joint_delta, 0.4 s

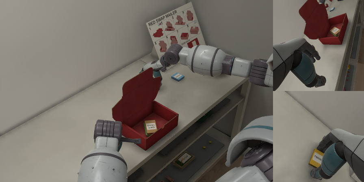R joints 82 37 -56 61 56 -49 7, 954 -338 20, 1 0 -100, 98 19 1, 69, tips 21 12 153, 30 101 155, 6 101 154. L joints 61 60 -40 122 61 -63 4, 637 222 147, 6 3 -100, -72 69 -3, 60, tips 21 -18 153, 30 -98 155, 6 -99 154. Torso joints 443. Base. Camera -90 835 1154, 56 -57 -60, -71 -70 0

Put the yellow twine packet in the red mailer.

R499498500495499507498499t501502500i500500500m500500500 L501499500499500499499501t500500500i500500500m500500500 B500500500
